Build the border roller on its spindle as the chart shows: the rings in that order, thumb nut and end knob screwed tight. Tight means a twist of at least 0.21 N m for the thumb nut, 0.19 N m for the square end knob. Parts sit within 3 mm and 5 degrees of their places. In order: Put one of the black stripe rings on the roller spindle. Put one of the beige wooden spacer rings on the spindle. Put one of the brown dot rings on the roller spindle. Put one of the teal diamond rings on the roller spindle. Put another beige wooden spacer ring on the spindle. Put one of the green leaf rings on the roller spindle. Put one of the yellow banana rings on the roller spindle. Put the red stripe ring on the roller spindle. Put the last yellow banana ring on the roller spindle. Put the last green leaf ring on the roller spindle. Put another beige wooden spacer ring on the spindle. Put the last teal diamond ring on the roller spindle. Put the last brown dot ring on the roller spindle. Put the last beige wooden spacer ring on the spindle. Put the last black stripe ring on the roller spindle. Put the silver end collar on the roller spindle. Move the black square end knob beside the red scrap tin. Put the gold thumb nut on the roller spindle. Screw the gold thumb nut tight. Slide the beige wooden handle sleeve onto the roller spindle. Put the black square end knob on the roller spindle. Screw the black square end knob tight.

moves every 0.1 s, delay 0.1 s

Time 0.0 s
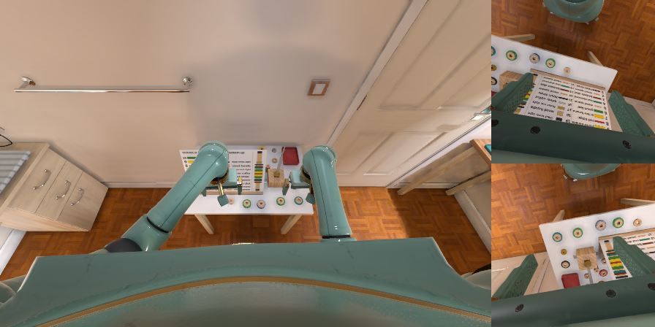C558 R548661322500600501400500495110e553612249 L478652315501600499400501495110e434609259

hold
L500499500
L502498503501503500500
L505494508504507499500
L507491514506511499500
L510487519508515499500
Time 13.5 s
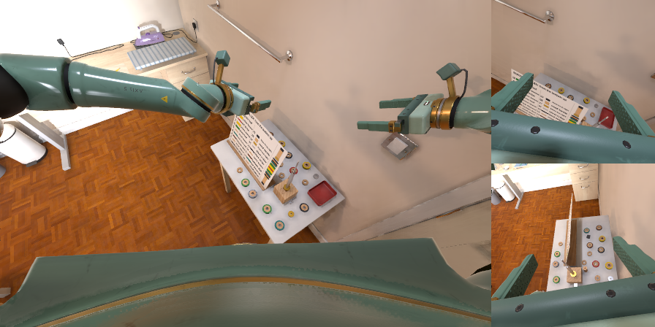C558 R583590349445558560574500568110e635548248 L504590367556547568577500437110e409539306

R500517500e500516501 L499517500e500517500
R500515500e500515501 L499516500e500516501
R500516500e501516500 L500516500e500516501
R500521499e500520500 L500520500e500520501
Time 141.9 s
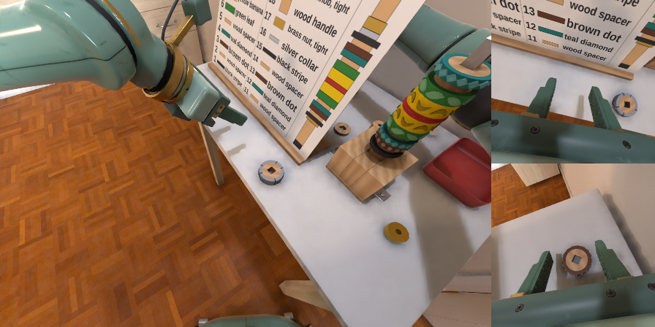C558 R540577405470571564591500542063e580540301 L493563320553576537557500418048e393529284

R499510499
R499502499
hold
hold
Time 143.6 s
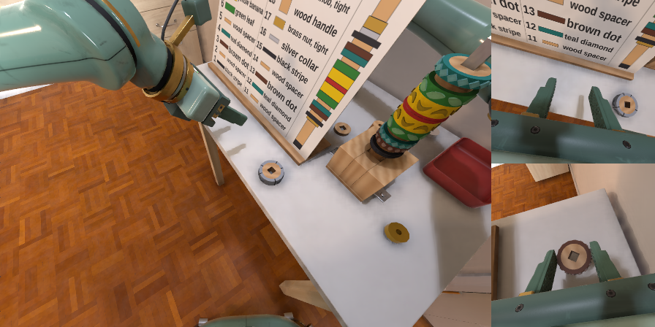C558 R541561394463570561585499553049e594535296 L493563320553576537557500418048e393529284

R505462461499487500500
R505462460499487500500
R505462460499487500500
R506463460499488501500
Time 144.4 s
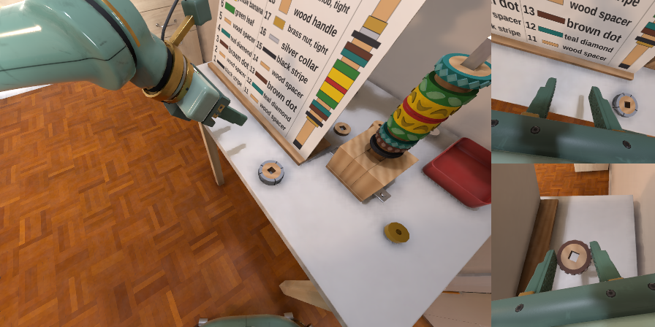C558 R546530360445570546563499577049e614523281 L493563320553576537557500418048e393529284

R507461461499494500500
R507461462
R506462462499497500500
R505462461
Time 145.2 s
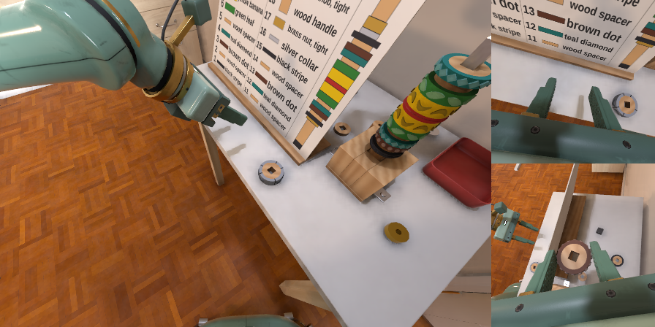C558 R552497324442570540556499583049e621511269 L493563320553576537557500418048e393529284

R503473452499493500500
R502478450500491500500
R501484453500490500500
R501491460499490500500e506498488
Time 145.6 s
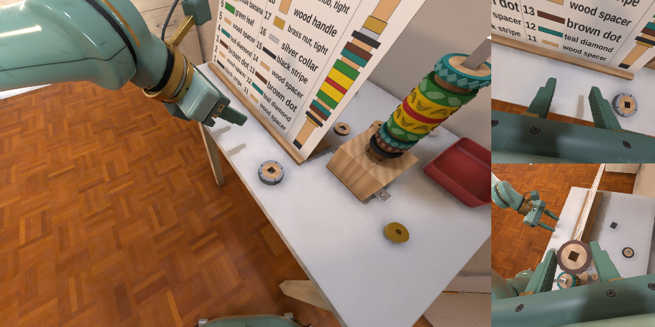C558 R553490304437571533545499589049e624509263 L493563320553576537557500418048e393529284

R501498472499492500500e506500489
R500503482500495500500
R500503491
hold
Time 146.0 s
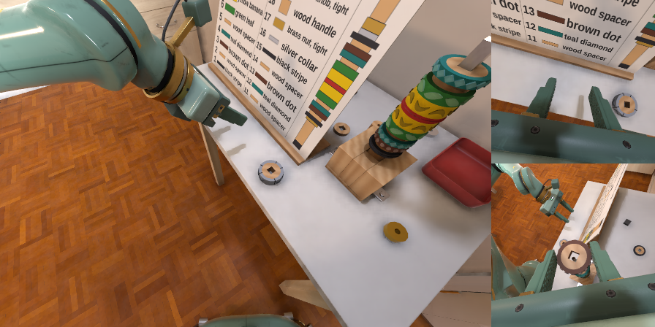C558 R553491298435571528539499592049e626510260 L493564320553576537557500418048e393529284

hold
hold
R497504499
R496509499
R497509499
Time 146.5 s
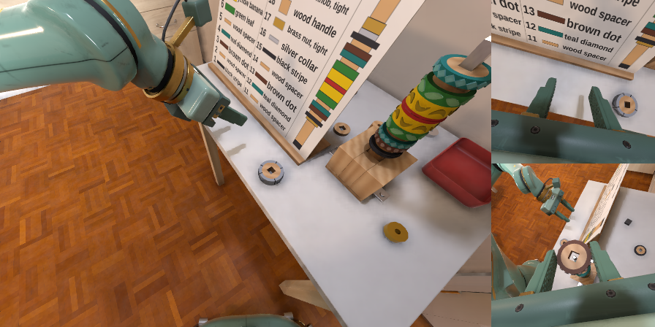C558 R553492298435571529539499592049e627511259 L493563320553576537557500418048e393529284

R499510499
R500520499
R501532499
R501540499
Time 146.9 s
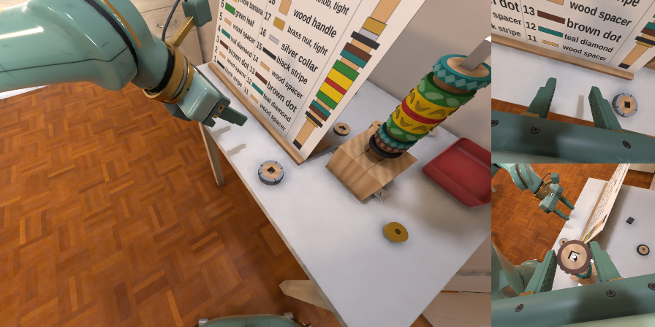C558 R552500298435571529539499592049e630516256 L493563320553576537557500418048e393529284

R500541499
R500532499
R500523499
R500517499
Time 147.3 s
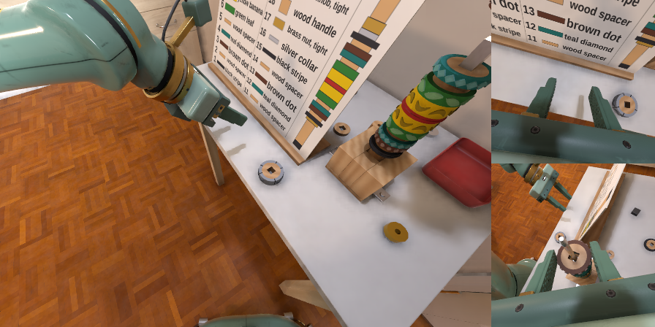C558 R552515298435571528539499592049e633523249 L493563320553576537557500418048e393529284

R500514499
R500515499
R500515499
R500509499
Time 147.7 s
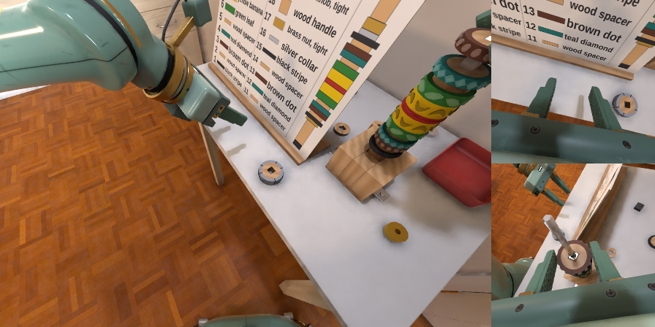C558 R552523298435571528539499592049e635525245 L493563320553576537557500418048e393529284

hold
hold
hold
R500499499500500500514
R501499499
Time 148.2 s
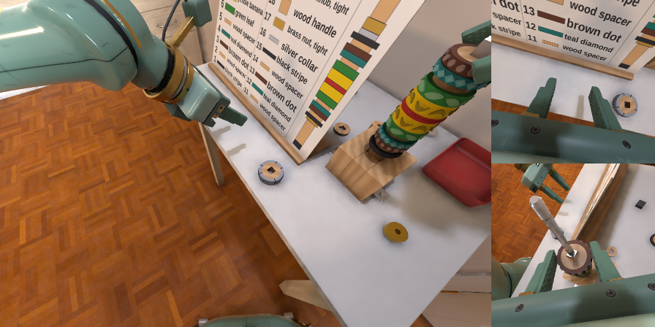C558 R552524298435571528539499592049e635526245 L493563320553576537557500418048e393529284

R508498497500499500500
R516497495500498500500
R523504497500495500500
R528514501499492499500
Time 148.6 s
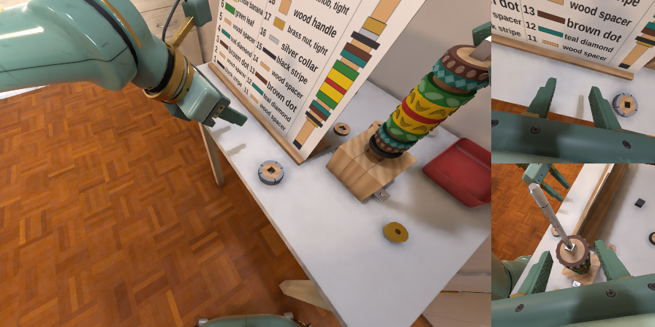C558 R557524297435571527537499593063e636527240 L493563320553576537557500418048e393529284

R526527509499488498500
R520537516499484497484
R510540522499481497500
R499537526500481497500
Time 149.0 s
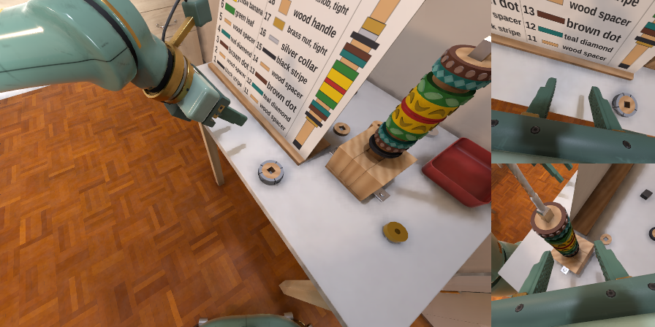C558 R567539303432573509513500599047e636529241 L493563320553576537557500418048e393529284

R486530528500481497500e489501544
R477523529501481497500
R469515528501481497500
R466511526501481498500
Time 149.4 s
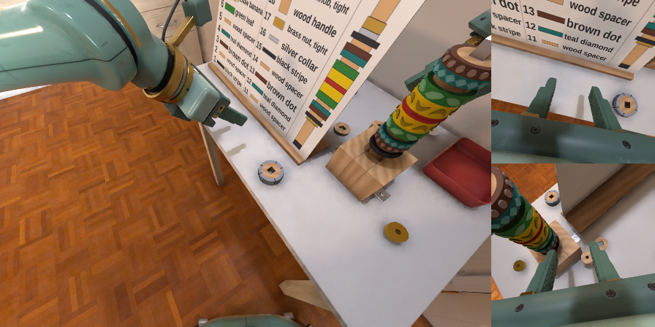C558 R560549314434575492488500599047e629529261 L493563320553576537557500418048e393529284

R468510523501481499500
R472510519501482500500
R481512514500482501500
R491514508500481502500
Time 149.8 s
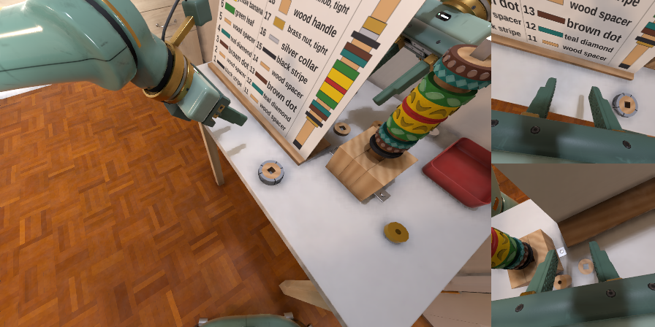C558 R547554324441575472457500590047e617529279 L493563320553576537557500418048e393529284

R500518504499481503500
R506521500499482503500
R510523498499484502500
R511522497499486502500
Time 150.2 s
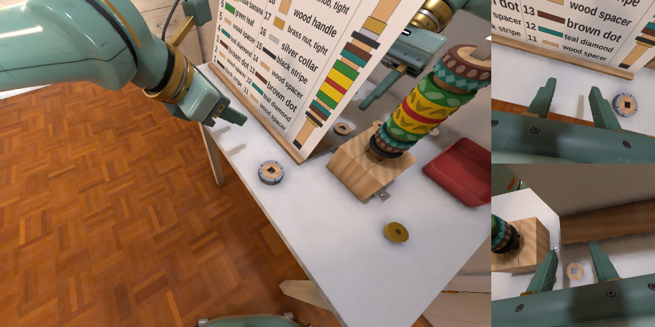C558 R548562325446573457437499577047e611531285 L493563320553576537557500418048e393529284

R509519497499490501500
R506515497499494500500
R503508498
R501502499
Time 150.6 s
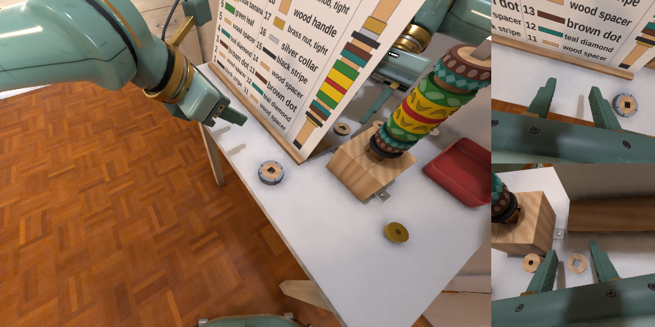C558 R552570324452571449427500569047e609532286 L493563320553576537557500418048e393529284

R501499500500500500500
hold
hold
R500514499
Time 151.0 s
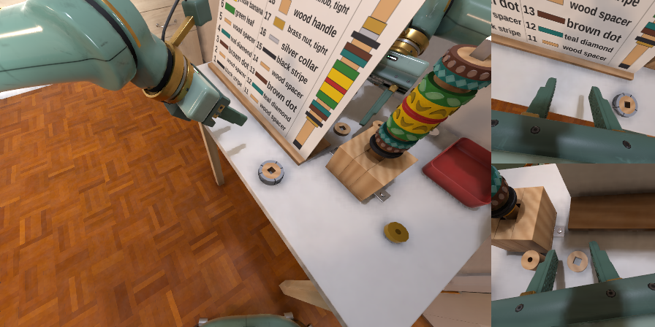C558 R552570324452571449427500568047e609532286 L493563320553576537557500418048e393529284

R500527499
R500523500
R500511500
hold
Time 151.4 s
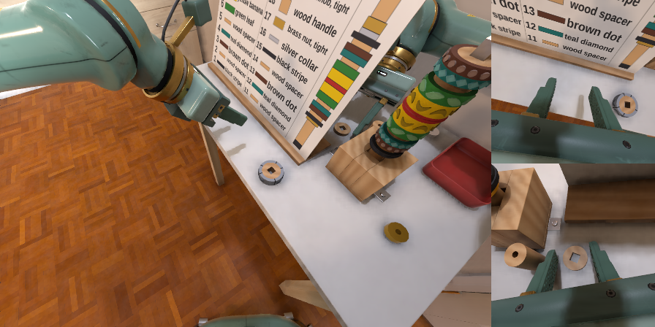C558 R552579324451571448427500568047e609536286 L493563320553576537557500418048e393529284

hold
R500499499501500500460
R500499499501500500460
R500499499500500500466
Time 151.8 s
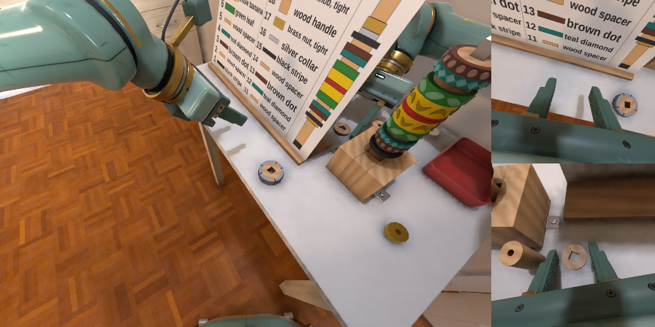C558 R552579324452571449427499568035e609536286 L493563320553576537557500418048e393529284

hold
hold
R500496500
R499491500500501500500
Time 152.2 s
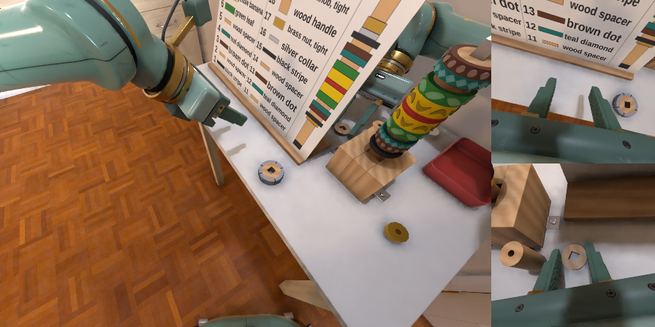C558 R552578324451571449427500569035e609536286 L493563320553576537557500418048e393529284

R497483499500502500500
R494474498500504500500
R490465497500509500500
R487460495500514500500
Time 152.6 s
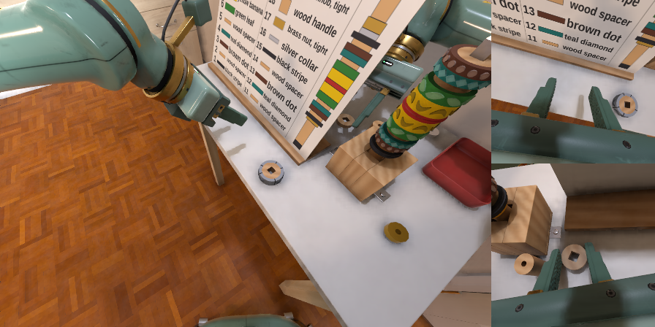C558 R549568324448571453433500574035e611533285 L493563320553576537557500418048e393529284

R487457494500517501500
R490457493500518501500e515490485
R496457491500519501500e517488482
R501456490500520500500
